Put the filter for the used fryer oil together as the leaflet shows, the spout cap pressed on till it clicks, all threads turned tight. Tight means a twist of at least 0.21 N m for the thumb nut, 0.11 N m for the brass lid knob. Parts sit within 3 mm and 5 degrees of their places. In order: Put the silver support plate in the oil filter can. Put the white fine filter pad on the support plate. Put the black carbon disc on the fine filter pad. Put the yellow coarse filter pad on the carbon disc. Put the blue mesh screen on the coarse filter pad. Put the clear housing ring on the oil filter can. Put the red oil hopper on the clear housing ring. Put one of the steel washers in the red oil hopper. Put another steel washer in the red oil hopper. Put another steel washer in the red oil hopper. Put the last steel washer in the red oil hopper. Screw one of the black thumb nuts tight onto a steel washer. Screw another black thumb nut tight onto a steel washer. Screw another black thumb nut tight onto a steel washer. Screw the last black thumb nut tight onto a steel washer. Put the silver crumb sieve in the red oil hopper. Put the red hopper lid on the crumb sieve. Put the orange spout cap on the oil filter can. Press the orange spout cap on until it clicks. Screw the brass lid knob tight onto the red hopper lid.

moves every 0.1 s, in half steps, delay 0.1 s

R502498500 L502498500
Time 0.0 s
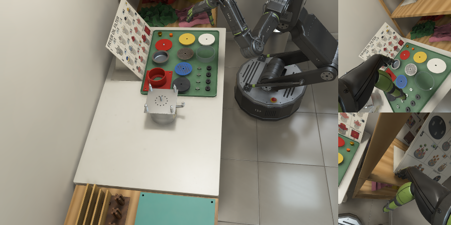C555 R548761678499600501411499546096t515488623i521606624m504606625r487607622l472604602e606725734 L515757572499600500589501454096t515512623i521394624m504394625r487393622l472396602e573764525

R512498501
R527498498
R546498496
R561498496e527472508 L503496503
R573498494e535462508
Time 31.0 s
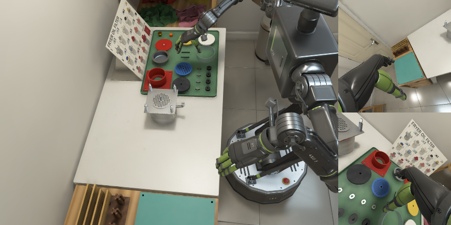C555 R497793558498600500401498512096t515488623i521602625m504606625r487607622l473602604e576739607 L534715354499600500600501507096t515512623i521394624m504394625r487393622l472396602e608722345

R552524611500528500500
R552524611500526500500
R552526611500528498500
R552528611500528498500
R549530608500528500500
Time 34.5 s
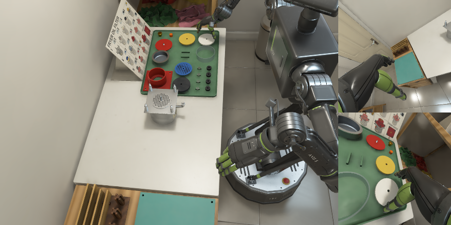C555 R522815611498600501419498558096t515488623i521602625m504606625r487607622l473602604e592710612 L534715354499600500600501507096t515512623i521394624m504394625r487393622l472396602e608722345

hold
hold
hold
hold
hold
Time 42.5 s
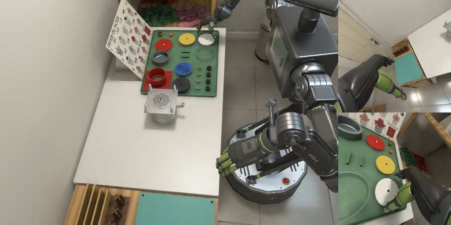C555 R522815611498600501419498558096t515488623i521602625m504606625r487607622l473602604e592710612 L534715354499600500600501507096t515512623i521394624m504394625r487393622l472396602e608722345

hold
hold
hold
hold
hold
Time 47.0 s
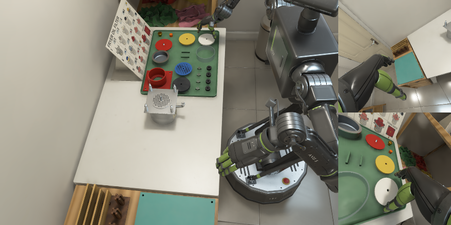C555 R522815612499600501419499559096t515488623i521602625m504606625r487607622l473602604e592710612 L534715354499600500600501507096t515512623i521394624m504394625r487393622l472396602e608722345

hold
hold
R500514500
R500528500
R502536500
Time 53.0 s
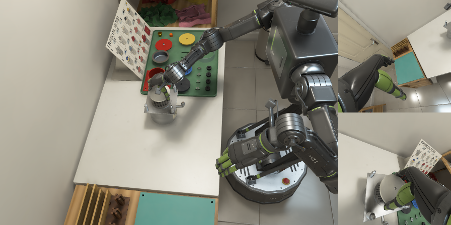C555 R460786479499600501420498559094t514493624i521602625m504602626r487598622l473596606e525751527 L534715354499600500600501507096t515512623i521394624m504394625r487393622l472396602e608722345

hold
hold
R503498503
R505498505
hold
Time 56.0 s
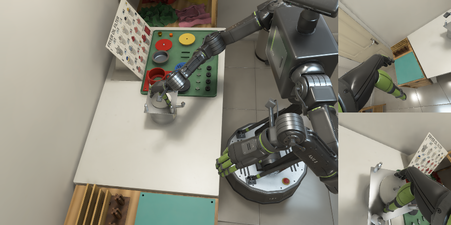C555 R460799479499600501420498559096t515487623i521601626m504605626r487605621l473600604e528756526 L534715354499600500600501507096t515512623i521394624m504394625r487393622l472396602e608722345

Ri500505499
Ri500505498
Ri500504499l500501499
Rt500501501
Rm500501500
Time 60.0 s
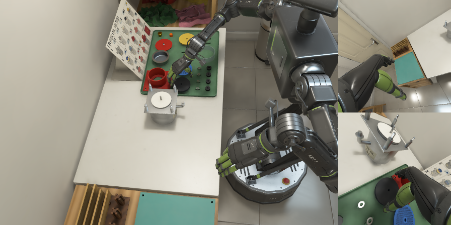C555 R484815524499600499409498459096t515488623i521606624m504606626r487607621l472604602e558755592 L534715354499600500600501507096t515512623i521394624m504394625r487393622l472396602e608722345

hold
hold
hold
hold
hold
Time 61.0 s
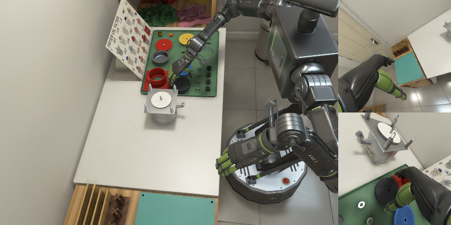C555 R484815523499600499409498459096t515488623i521606624m504606626r487607621l472604602e558755591 L534715354499600500600501507096t515512623i521394624m504394625r487393622l472396602e608722345

hold
hold
hold
hold
hold
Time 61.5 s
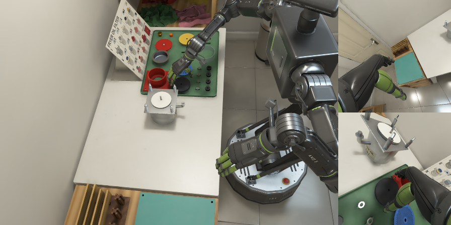C555 R484815523499600499409498459096t515488623i521606624m504606626r487607621l472604602e558755591 L534715354499600500600501507096t515512623i521394624m504394625r487393622l472396602e608722345

R501514502
R501528504
R503532505500498500500
R501530502
R501528502
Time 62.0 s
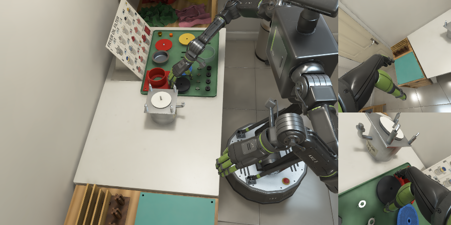C555 R484820524499600499409499459096t515488623i521606624m504606626r487607621l472604602e558757591 L534715354499600500600501507096t515512623i521394624m504394625r487393622l472396602e608722345

R504524501
R507516504
R509506504
hold
hold
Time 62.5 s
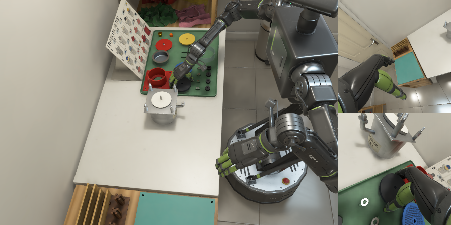C555 R485825524499600499409498459096t515488623i521606624m504606626r487607621l472604602e559759590 L534715354499600500600501507096t515512623i521394624m504394625r487393622l472396602e608722345

hold
R501498502t500511502i500491502m500495500r500495500l500496502
hold
Rt500510501i500494501r500495500l500496502
Rt500504501i500498501m500501500r500494500l500498501
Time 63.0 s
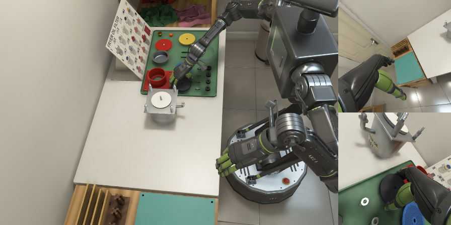C555 R485825524499600499409498459095t515492623i521602625m504603626r487603622l473598606e559759590 L534715354499600500600501507096t515512623i521394624m504394625r487393622l472396602e608722345

Rt500508502i500496501m500499500r500494500
Rt500511502i500491502m500497500
Rt500515502i500490502r500498500
hold
Rr500498500
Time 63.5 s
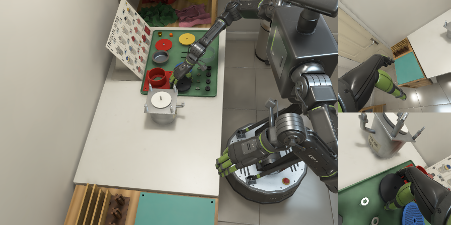C555 R485825524499600499409499459094t515494624i521602625m504603625r487598621l473596607e559759590 L534715354499600500600501507096t515512623i521394624m504394625r487393622l472396602e608722345

Ri499492502
hold
hold
R502482500
R502464500
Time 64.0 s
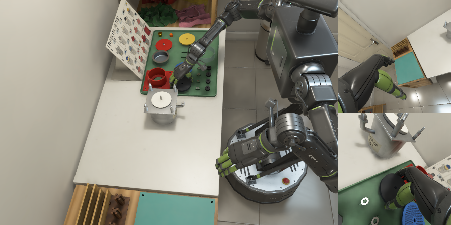C555 R485825524499600499409499459094t515494624i521602625m503603625r487598621l473596607e559759590 L534715354499600500600501507096t515512623i521394624m504394625r487393622l472396602e608722345

R500442500
R499422498e491466514
R494404490e483462510
R490392479e473466500
R482390463e458474484
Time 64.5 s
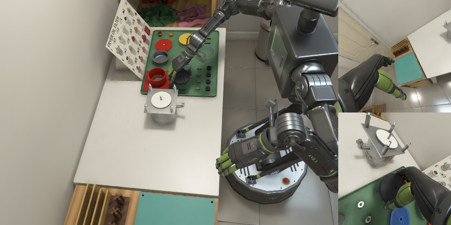C555 R484805522498600499409498459094t515494624i521602625m503603625r487598621l473596607e557752593 L534715354499600500600501507096t515512623i521394624m504394625r487393622l472396602e608722345

R471394446e443482464
R459414427500502500500t500513502m501497501r501497501e428490440
R451432411
R445454401
R444468397
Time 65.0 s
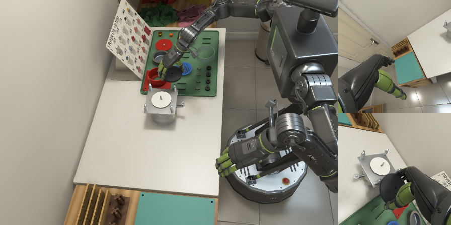C555 R474782503499600499409499460094t515494624i521602625m504603626r488598622l473596607e541748580 L534715354499600500600501507096t515512623i521394624m504394625r487393622l472396602e608722345

R448482404t499513502r500499500
R454494415
R470516444
R486532472
R496528493
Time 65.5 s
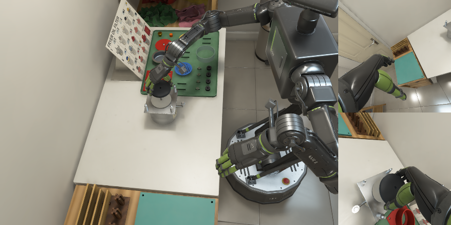C555 R462782481499600500409499459094t514494624i521602625m504603626r488599622l473596607e527747556 L534715354499600500600501507096t515512623i521394624m504394625r487393622l472396602e608722345

R500514500
R501504502
R501502502t501513502r500498500
hold
hold
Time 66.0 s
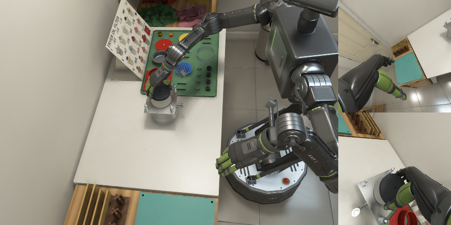C555 R462785480498600500409498460094t515494624i521602625m504603626r488598621l473596607e528749554 L534715354499600500600501507096t515512623i521394624m504394625r487393622l472396602e608722345

hold
R500510502
R498522500
R500524498e501504496
R502520500
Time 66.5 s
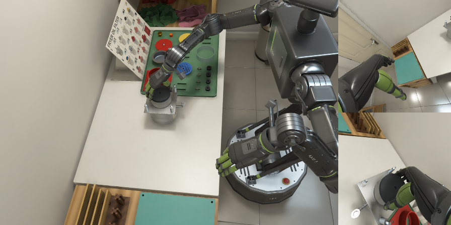C555 R461788480499600500409498460094t515494624i521602625m504603626r488598621l473596607e528750554 L534715354499600500600501507096t515512623i521394624m504394625r487393622l472396602e608722345

R501516502
R501516502
R501522502
R501526502
R502524500
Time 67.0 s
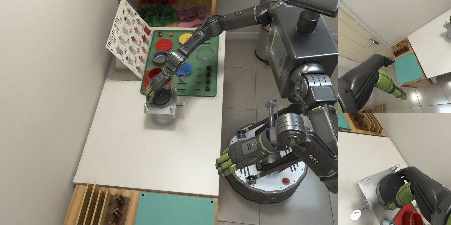C555 R461795480499600500409499460094t515494624i521602625m504603626r488598621l473596607e529752554 L534715354499600500600501507096t515512623i521394624m504394625r487393622l472396602e608722345

R502516500t501510502i499493502m500498500
R503508503t500503501i500498501m500499500r500499500l500501500
Rt500499500i500501500m500501500r500501500
Rt500497500i500502499m500502500r500504500l500503499
Rt500496499i500504499m500502500l500504498
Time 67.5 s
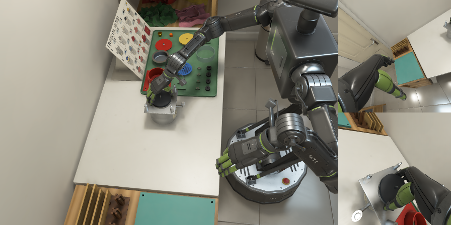C555 R461798480498600500409498460096t515491624i521604625m504603626r487599621l473597606e530754553 L534715354499600500600501507096t515512623i521394624m504394625r487393622l472396602e608722345

Rt500495499i500503499m500502500r500508500l500507496
Rt500497499i500501500r500505500
Rt500499500r500504500l499505497
Rl499504498
Rm500501499
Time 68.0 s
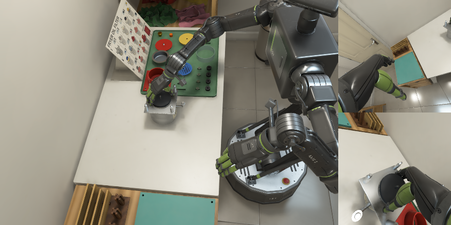C555 R461798480498600500409498460096t515487623i521606624m504605626r487607621l473601604e530754553 L534715354499600500600501507096t515512623i521394624m504394625r487393622l472396602e608722345

hold
hold
hold
hold
R501480502
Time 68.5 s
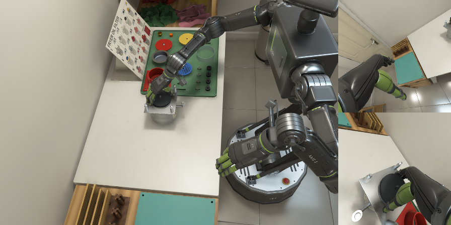C555 R461798480498600500409498460096t515487623i521606624m504606625r487607621l472605602e530754553 L534715354499600500600501507096t515512623i521394624m504394625r487393622l472396602e608722345

R501458502
R501436504
R505424513
R513430552500502500500
R522450591500504500500e521478579
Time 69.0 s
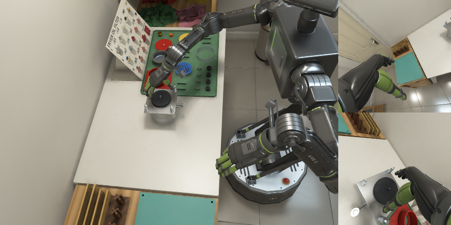C555 R462784482498600499409498460096t515487623i521606624m504606625r487607621l472605602e528749555 L534715354499600500600501507096t515512623i521394624m504394625r487393622l472396602e608722345

R529478615498506500500e538486595
R533502625
R533518625500504500500
R531524622500504500500
R529526622500504498500
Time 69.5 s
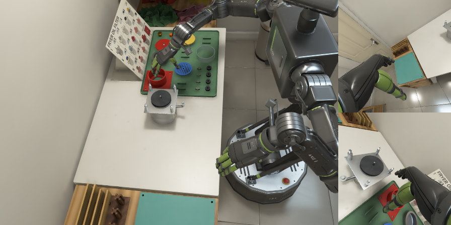C555 R469782514498600499407497464096t515487623i521606624m504606625r487607621l472605602e540747580 L534715354499600500600501507096t515512623i521394624m504394625r487393622l472396602e608722345

R531528624500504498500
R531528624500504500500
R533528625500504500500
R533528625500504500500e574456554
R530528626500504500500
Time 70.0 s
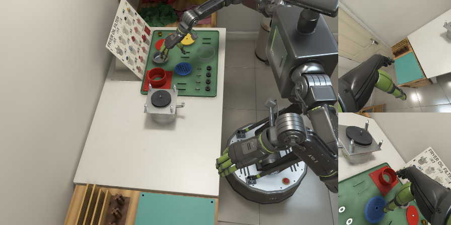C555 R477790548498600499405498467096t515487623i521606624m504606625r487607621l472605602e561742600 L534715354499600500600501507096t515512623i521394624m504394625r487393622l472396602e608722345

R530528626500504500500
R531528622500504500500
R531526622500504500500
R529526622500504498500
R531528624500506498500
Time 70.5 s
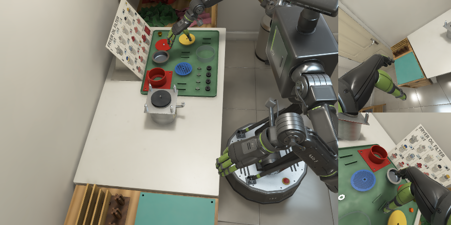C555 R485799582498600499404498471096t515487623i521606624m504606625r487607621l472605602e578730609 L534715354499600500600501507096t515512623i521394624m504394625r487393622l472396602e608722345

R530532620500504500500
R526538609500504500500
R523542594
R517546568502502500500
R509544539
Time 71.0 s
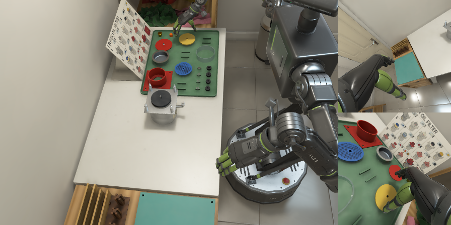C555 R492809611499600499403498475096t515487623i521606624m504606625r487607621l472605602e583728611 L534715354499600500600501507096t515512623i521394624m504394625r487393622l472396602e608722345

R506530518
R503512505500500500500
R500502498
R501502496
hold
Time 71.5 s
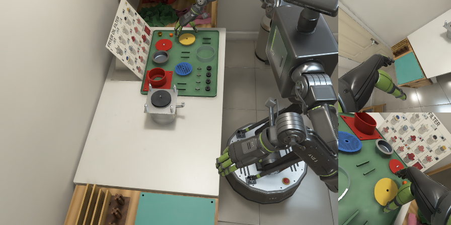C555 R493815615498600499403498475096t515487623i521606624m504606625r487607621l472605602e581732610 L534715354499600500600501507096t515512623i521394624m504394625r487393622l472396602e608722345

hold
hold
hold
hold
R500498498
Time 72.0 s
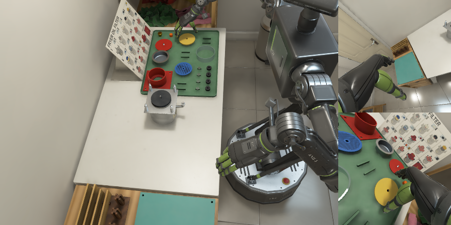C555 R493816615498600499403498475096t515487623i521606624m504606625r487607621l472605602e581732610 L534715354499600500600501507096t515512623i521394624m504394625r487393622l472396602e608722345

hold
hold
hold
hold
hold
